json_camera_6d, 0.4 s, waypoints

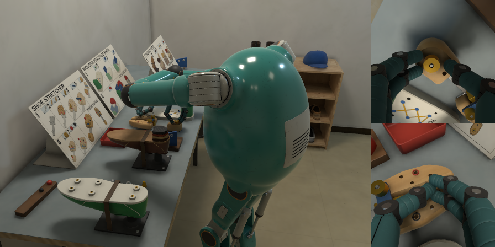R -223 -51 1729, -52 82 -24, -75 -31 58, 0, tips 0 -5 144, 12 3 146, -12 3 145. L -44 -18 1657, 1 88 47, -90 22 -39, 26, tips 0 22 145, 12 -21 147, -12 -21 147. Base. Camera 834, 0 -88 -48
{"right": {"position": [-0.223, -0.051, 1.729], "rotation": [-0.401, -0.484, -0.778, -0.752, -0.310, 0.581], "gripper": 0.000, "thumb": [0.000, -0.005, 0.144], "index": [0.012, 0.003, 0.146], "middle": [-0.012, 0.003, 0.145]}, "left": {"position": [-0.044, -0.018, 1.657], "rotation": [0.445, 0.416, -0.793, -0.895, 0.216, -0.389], "gripper": 0.026, "thumb": [0.000, 0.022, 0.145], "index": [0.012, -0.021, 0.147], "middle": [-0.012, -0.021, 0.147]}, "base": [0.000, 0.000, 0.000]}

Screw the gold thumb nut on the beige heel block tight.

{"right": {"position": [-0.222, -0.048, 1.730], "rotation": [-0.405, -0.482, -0.777, -0.752, -0.308, 0.583], "gripper": 0.000, "thumb": [0.000, -0.004, 0.144], "index": [0.012, 0.002, 0.146], "middle": [-0.012, 0.003, 0.146]}, "left": {"position": [-0.045, -0.017, 1.657], "rotation": [0.594, 0.372, -0.713, -0.805, 0.286, -0.520], "gripper": 0.026, "thumb": [0.000, 0.022, 0.146], "index": [0.012, -0.021, 0.147], "middle": [-0.012, -0.021, 0.147]}, "base": [0.000, 0.000, 0.000]}
